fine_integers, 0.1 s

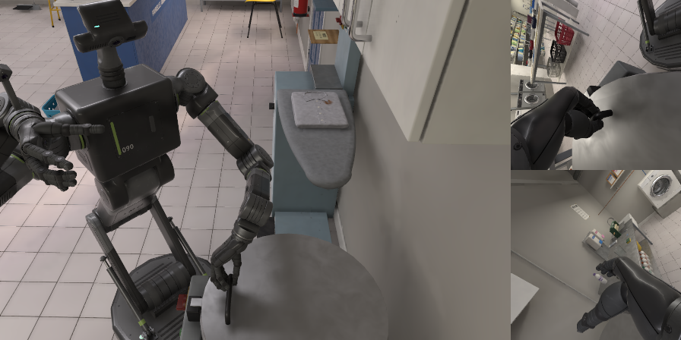R 386 -239 1392, 76 65 -3, 65 -76 0, 96, tips 15 -12 123, 21 106 124, 4 106 125, -13 107 122, -28 104 102. L 488 -16 893, 44 -15 -89, 63 76 18, 0, tips 15 -41 125, 21 -54 126, 4 -57 127, -13 -64 121, -27 -53 109. Camera 969 -389 1761, -56 54 -62, 69 72 0
38636,-23867,139241,-18477,-6739,-17825,9600,1493,-1201,12307,2112,10563,12425,394,10631,12533,-1255,10666,12163,-2816,10434,10224,48787,-1638,89258,9567,24843,201,0,1539,-4105,12474,2113,-5439,12592,404,-5745,12653,-1260,-6449,12142,-2729,-5283,10933

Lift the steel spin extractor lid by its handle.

38642,-23871,139245,-18477,-6755,-17841,9600,1492,-1200,12307,2112,10562,12425,393,10631,12533,-1256,10666,12164,-2816,10434,10224,49076,-1400,92103,9090,24686,-565,0,1838,-6753,11227,2006,-4123,11938,453,-4833,12141,-1259,-6179,12084,-2724,-5245,10933
